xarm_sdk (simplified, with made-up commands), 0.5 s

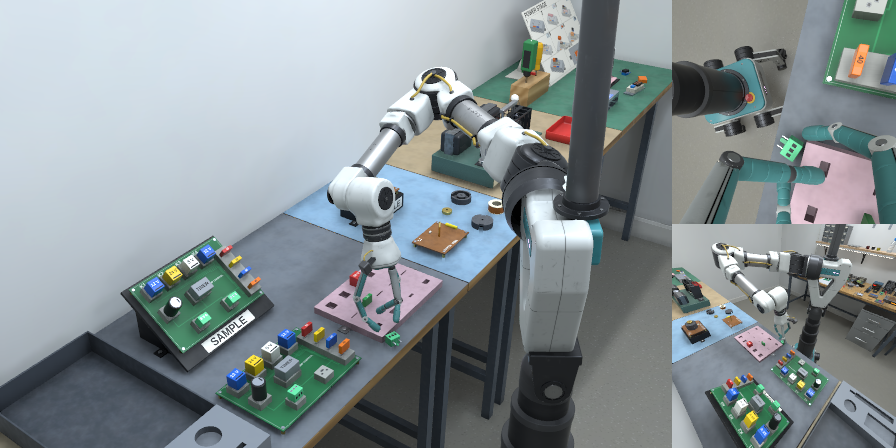R 306 -178 63, -16 18 -97, 65 -72 -24, 51, tips 0 37 174, 25 15 199, -25 14 200. Base. Camera 267 1154 1118, 10 -85 -52, -99 -10 -2
arm.set_servo_cartesian([306.1, -178.2, 63.3, -166.0, -0.4, 42.3])
arm.set_gripper_position(247)
arm.move_thumb(0.0, 37.5, 173.6)
arm.move_index(25.1, 14.5, 199.4)
arm.move_middle(-25.3, 14.3, 199.8)
base.move(0.0, 0.0, 0.0)

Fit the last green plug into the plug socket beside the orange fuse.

arm.set_servo_cartesian([300.5, -182.2, 49.0, -165.1, 0.1, 41.7])
arm.set_gripper_position(248)
arm.move_thumb(0.0, 37.6, 173.4)
arm.move_index(25.6, 14.3, 199.4)
arm.move_middle(-25.8, 14.5, 199.9)
base.move(0.0, -0.2, 0.0)
